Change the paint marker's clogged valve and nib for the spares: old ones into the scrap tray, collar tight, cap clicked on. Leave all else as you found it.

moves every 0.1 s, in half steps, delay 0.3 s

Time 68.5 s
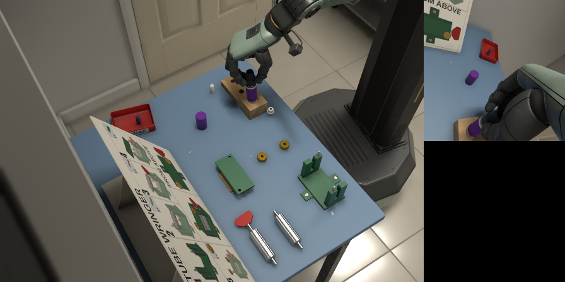C557 R514727446508600499400508505019t521536648i531573650m507574649r487552567e597693509

R501500490498430501500
R501500490498430501500t500524492i498491497
R501498490497432499500
R502498492497432499500
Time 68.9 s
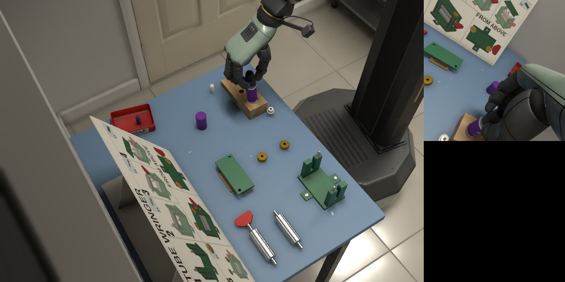C557 R514727445508600503412508453019t521535648i531573649m507573649r487552567e598693513

R502500492498428501500
R503500491500424500500
R504500492499422498500
R506500494499420498500
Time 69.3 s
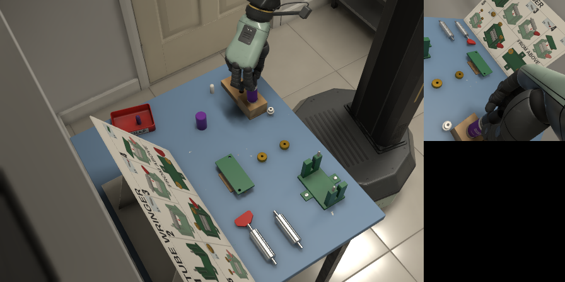C557 R515727444505600506454508412019t520535648i530573649m507573649r487552567e591692512

R506498501497432499500
R503498512488462501500
R502496521484488498500
R503492515
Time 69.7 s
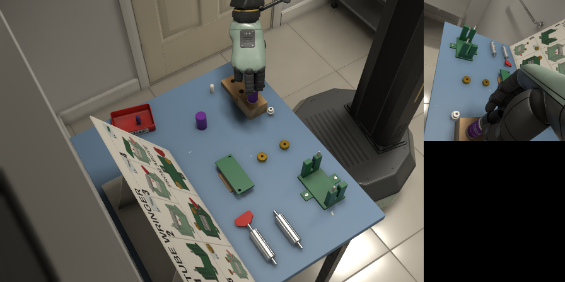C557 R516727443501600508505508400019t520535648i530573649m507573649r487552567e582690508

R502486506
R500484500
R499482498
R501482497t499519495i499493498m500492497
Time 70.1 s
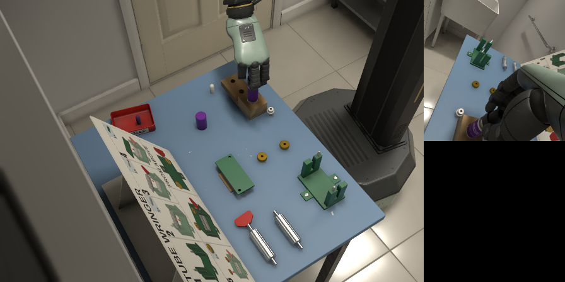C557 R517726446500600500521500402019t520535648i530573649m507574649r487552567e581689509

R500486500t499516495i499494498
R501492502
R500498500
hold
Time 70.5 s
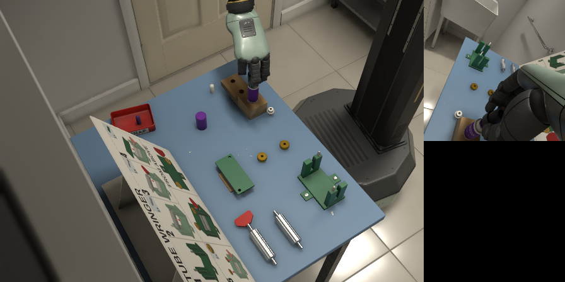C557 R517721446500600500521500402019t519536648i530573650m507575649r487552567e580689509

hold
R496486498500504500500
R488476496498508501500
R472494490498514501500
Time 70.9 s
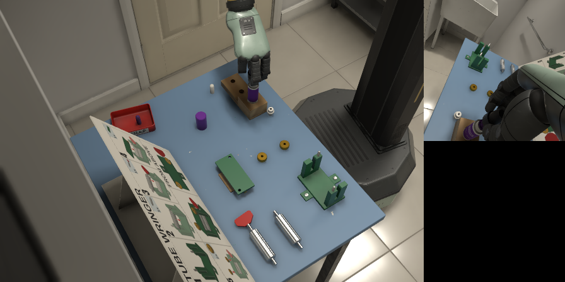C557 R517721446500600500521500402019t518535648i530573649m507575649r487552567e580689509

R458522485498522501500
R453546481498530501500t501517495
R454560482498536504500t502520494i499492497m500489495
R462568487496540505500t502522493i498491497m500488495
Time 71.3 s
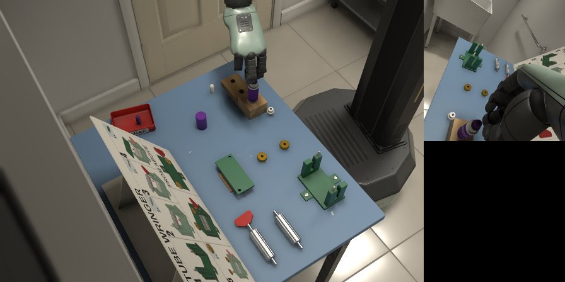C557 R512719444500600499513499401019t518535648i530573649m507575649r487552567e577688508

R471572488496540505500t502524493
R477574491498538504500
R481574493498534504500
R487568494499526506500
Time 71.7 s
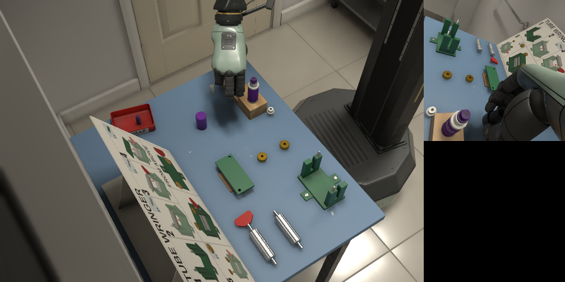C557 R503733440499600498485498401019t518536648i530573649m508575649r487552567e581689509

R493560497499518506500
R499544498
R501530502
R501516502
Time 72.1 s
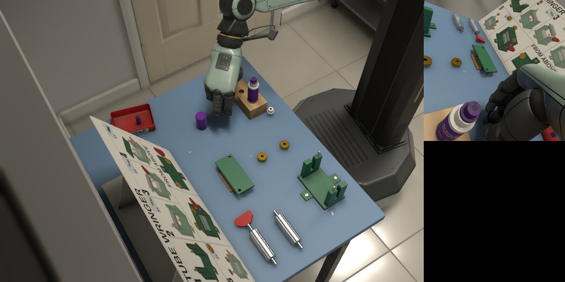C557 R499747439497600498465497406019t519536648i530573649m508575649r487552567e583690509

Rt502516495i499493498m500490496
Ri499494498m500491496
hold
Rt501512497i499495499m500493498
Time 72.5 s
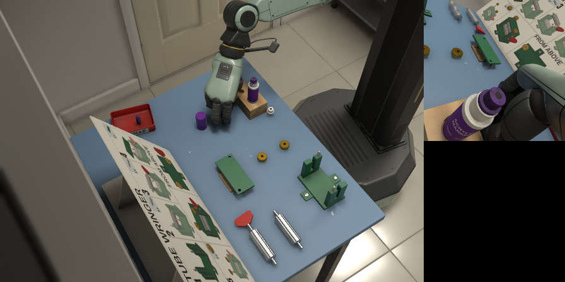C557 R499754439495600498461496408019t519536648i530573649m508575649r487552567e584690510

Rt500504499i500498499m500498499
Rt500499500i500500499m499500500
Ri500501500m500501500
hold
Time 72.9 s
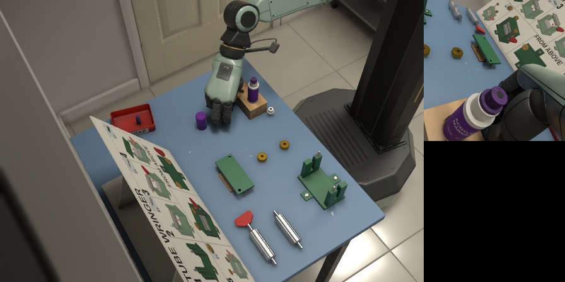C557 R499754439495600498461496408020t519535648i530574650m508575650r487552567e585690510

Rt500499500i500501501m501501500
Rt500497500i500503500m500503500
Rt500493500i500509500m500508500r500498504
Rt500492500i500510500m500509500r500498506
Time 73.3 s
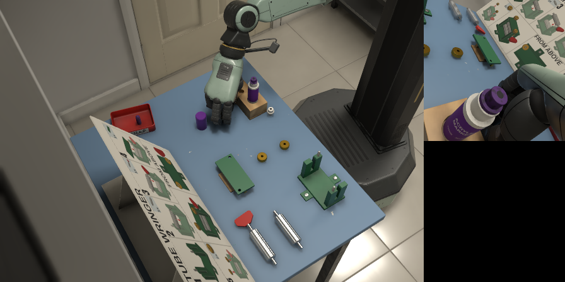C557 R499754439495600498461496408023t519534648i530575650m508577650r487552567e585690510

Rt500496500r500499506
Rr500499507
Rr500499506
R500498500r500498505
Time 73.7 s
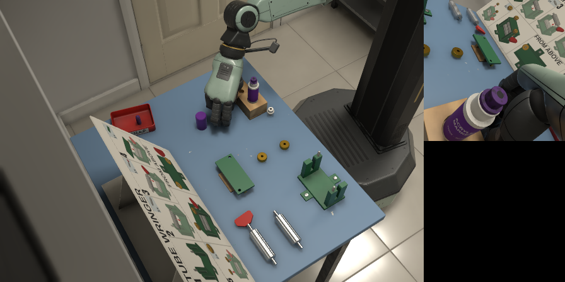C557 R499754439495600498461496408037t519527648i531583650m508584650r487550570e585690510

R500486500
R500472500
R500454500
R500442500
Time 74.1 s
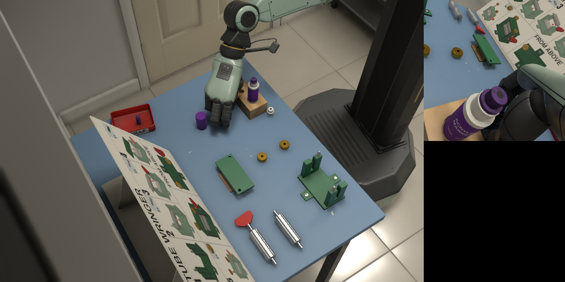C557 R499753439495600498461496408041t519526648i531586650m508586650r487548579e585690510

R500446500
R500458500
R499476498
hold
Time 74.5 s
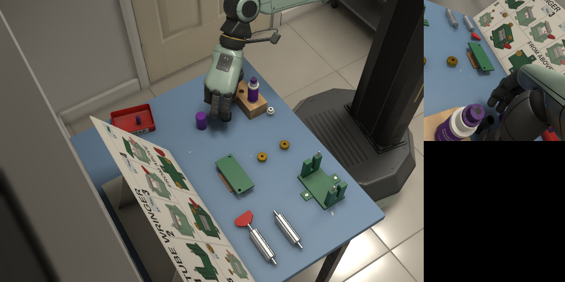C557 R499744439495600497461496408041t519526648i531586650m508586650r487548579e585691510

R500500500
hold
hold
Rt500496501i499506501m500495498
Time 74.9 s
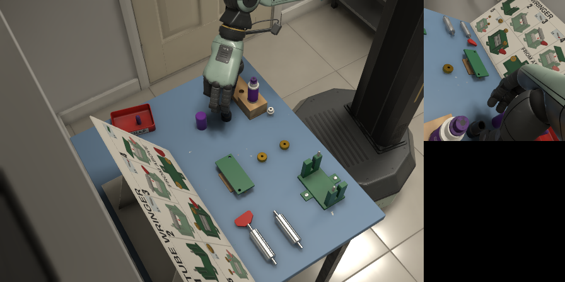C557 R499738439495600498461496408041t519526648i531586650m508586650r487548579e585690510

Rt500484502i496519502m499480485
Rt500471501i493527501m499469463
Rt501470499i491530497m500474453
Rt501477497m501489465
Ri496509497m501498479
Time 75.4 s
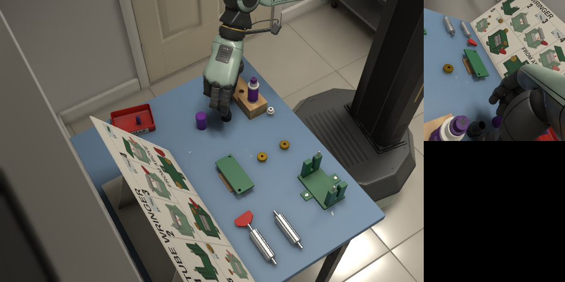C557 R499738439495600498461496408051t519516650i528600652m507571639r487548579e585690510

hold
Rm500500495
R499498498500502500500t500501500i500494501
R494492494498508497500t500505501i500490501
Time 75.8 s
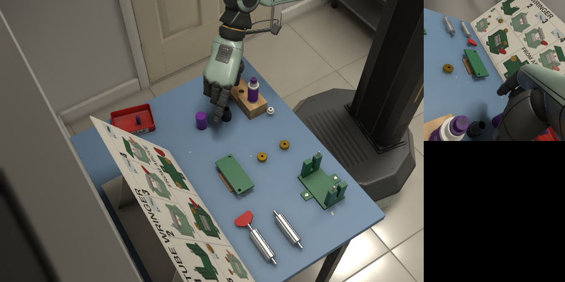C557 R499738439495600498461496408082t520487648i520624649m508553592r487548579e585690510

R489484491496518493500t500508501i500489501
R484474487495528489500t500510501i500490501
R484468484494538487500t500510500i500490500
R491462487490546485500t499510500i500489500
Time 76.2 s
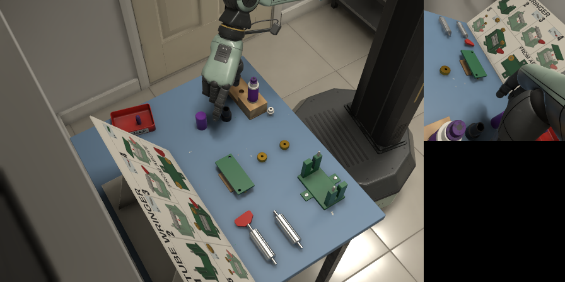C557 R498737438497600497457496410075t520491648i520616650m508553590r487548579e584690509

R501462490486550486500t500510500i500490500
R511464498483552485500t500511500i500490500
R518468505483554485500t500511500i500489500
R523476509482554488500t500510500i500489500
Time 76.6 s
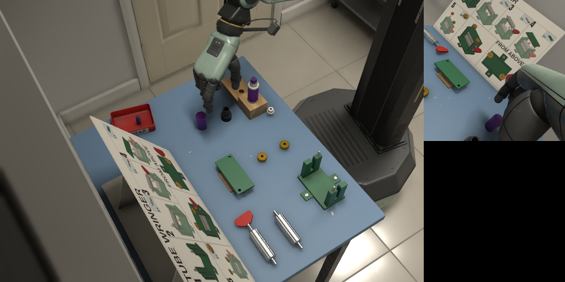C557 R496730435506599490431496428055t519504649i520602650m508553590r487548579e583690508

R528482513480554492500t500510500i500489500
R532486515478554493500t500510500i500495500
R533488517478554493500t500510500i500495500
R532492515479552497500t500499500i500498500
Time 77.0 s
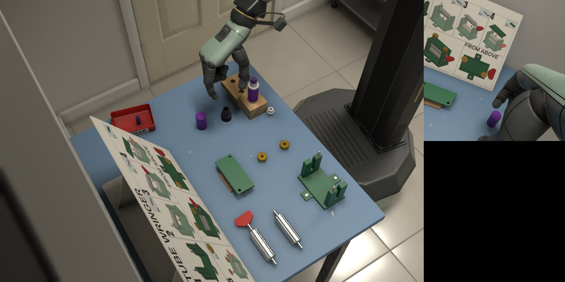C557 R500723435508596473407497463034t520517649i520589650m508553590r487548579e590692510

R532494515480550499500t500504499i501490499m500500498r500501499
R532496515481548501500t500502500i500498500m501500500r500500501
R531498513481546503500t500505500m500500501r500500501
R531498513481544503500t500501500i500501500m500500501
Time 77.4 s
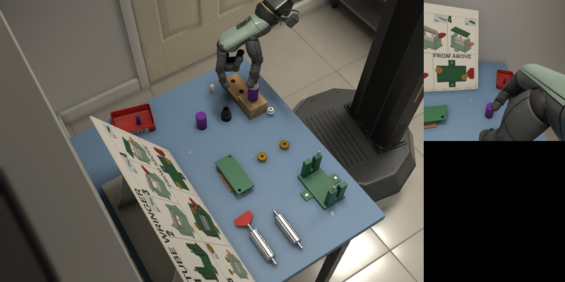C557 R507720438496590456400498504024t520524649i520583650m508552590r487548579e603694517

R531498513482544505500t500509498i501491498m500500498r500500498
R531500513483546507500t500502500i500501500m499500500r499500500
R531502513484546508500m500500501r500500501
R533502514485544510500m500500501r500500501
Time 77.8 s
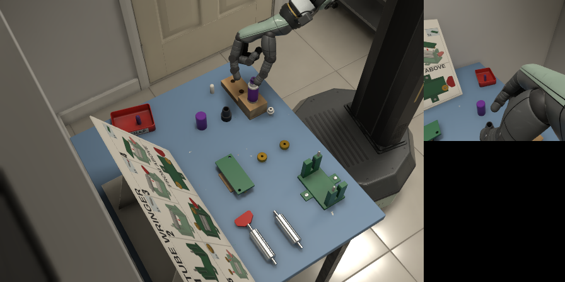C557 R513719441477582448408499539018t520529649i520580650m508552590r487548580e611695524

R536504514486546512500
R540504517487550513500
R541504518487548513500
R538508518489540512500
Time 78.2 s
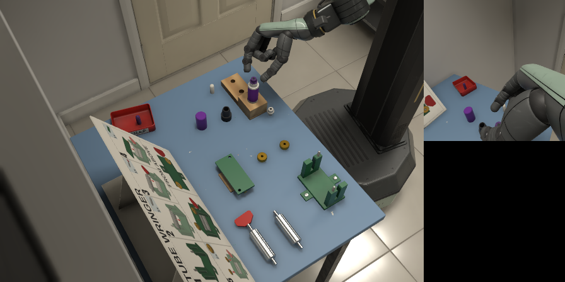C557 R519718445452572450427499568017t520531649i520581650m508552590r487548580e613694528

R524514510494530509500
R501518502498518504500
R491516497
hold
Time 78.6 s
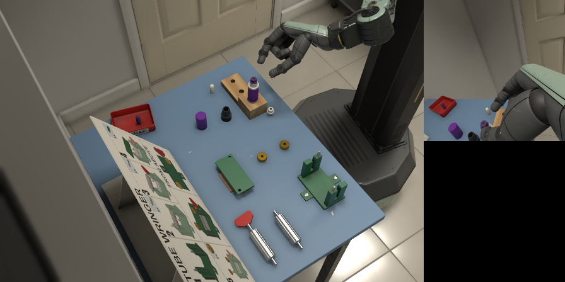C557 R527719450430561463453500588017t520531649i520582650m508552590r486548580e611694526

hold
hold
R491508497t500503500i500498500
R478518493t500504499i500497499
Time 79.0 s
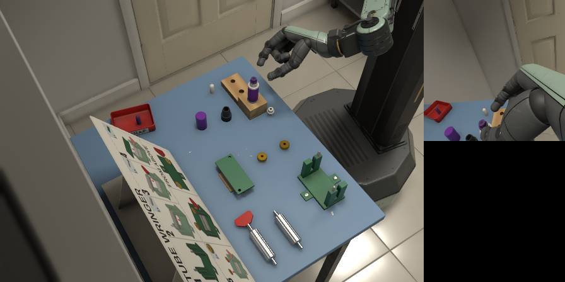C557 R525721449428561467458500591017t520531649i520582650m508552590r486548580e610695523

R473522492t501511498i501490498m500500497r500500497
R473522492t499500500i499500500m499500500r500501500
R477518491t500506499i500494499m500500499r500500499
R486512493t499496501i499503501m500500502r500500501
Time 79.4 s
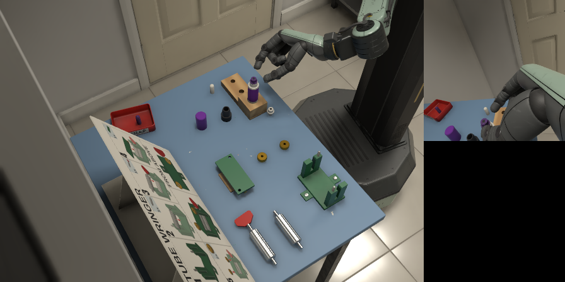C557 R523724449428561467458500591013t520534648i521579649m508552589r486548580e610695521

R492506496
R497502499500502500500r500500501
hold
Ri500501500
